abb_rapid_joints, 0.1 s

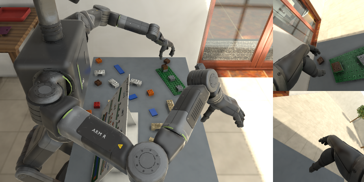R joints 83 37 -75 96 -126 81 -123, 567 -146 1047, 0 0 -100, 100 0 0, 96, tips 15 -12 123, 21 106 124, 4 106 125, -13 107 122, -28 104 102. L joints 28 72 -43 87 43 -49 55, 467 548 841, 0 1 -100, -86 -51 -1, 62, tips 15 -8 124, 24 -85 126, 6 -85 125, -10 -40 66, -21 -40 59. Torso joints 334. Base. Camera 258 -676 1688, 1 73 -69, 100 -1 0
T_ROB_R: MoveAbsJ [83.5,36.6,-74.8,95.9,-126.1,80.9,-122.8], vmax, fine, tool0;
T_ROB_R: g_MoveTo 96.0;
T_ROB_R: Set_thumb [15.0,-12.0,123.1];
T_ROB_R: Set_index [21.1,105.6,124.2];
T_ROB_R: Set_middle [4.0,106.3,125.3];
T_ROB_R: Set_ring [-12.5,106.7,121.6];
T_ROB_R: Set_little [-28.2,104.4,102.2];
T_ROB_L: MoveAbsJ [28.0,72.3,-43.2,86.6,43.2,-48.8,55.1], vmax, fine, tool0;
T_ROB_L: g_MoveTo 62.2;
T_ROB_L: Set_thumb [15.0,-7.9,124.4];
T_ROB_L: Set_index [24.2,-84.9,125.8];
T_ROB_L: Set_middle [6.4,-85.3,125.1];
T_ROB_L: Set_ring [-9.9,-40.4,65.8];
T_ROB_L: Set_little [-21.3,-39.6,58.8];
Set_torso [334.3];
Set_base [0.0,0.0,0.0];

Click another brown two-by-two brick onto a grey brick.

T_ROB_R: MoveAbsJ [83.4,36.7,-74.8,95.9,-126.1,80.9,-122.8], vmax, fine, tool0;
T_ROB_L: MoveAbsJ [29.4,68.9,-42.5,78.2,42.2,-49.3,55.8], vmax, fine, tool0;
T_ROB_L: g_MoveTo 62.6;
T_ROB_L: Set_thumb [15.2,-7.6,124.4];
T_ROB_L: Set_index [24.2,-85.1,125.8];
T_ROB_L: Set_middle [6.4,-85.5,125.1];
T_ROB_L: Set_ring [-10.0,-40.2,65.8];
T_ROB_L: Set_little [-21.4,-38.6,59.7];
Set_base [-0.1,0.1,0.0];
